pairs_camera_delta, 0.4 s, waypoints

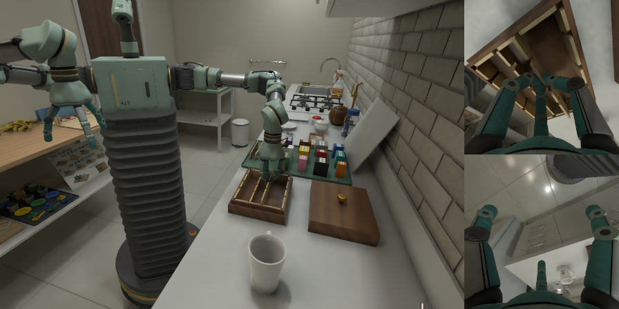R -425 -56 668, -2 90 44, 96 -10 25, 142, tips 0 -82 146, 71 41 146, -71 41 146. L 136 88 870, -1 91 42, 95 14 -28, 0, tips 0 10 146, 5 -5 145, -5 -5 145. Base. Camera 533, 1 -90 -44

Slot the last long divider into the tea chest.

R: position x=+0 y=+0 z=+0 grip=-1 thumb thumb_x=+0 thumb_y=+0 thumb_z=+0 index index_x=+0 index_y=+0 index_z=+0 middle middle_x=+0 middle_y=+0 middle_z=+0 | L: position x=-1 y=+20 z=+10 grip=+28 thumb thumb_x=+0 thumb_y=-25 thumb_z=-16 index index_x=-28 index_y=+18 index_z=-25 middle middle_x=+27 middle_y=+17 middle_z=-26 | base forward=+0 left=+0 turn_left=+0.0
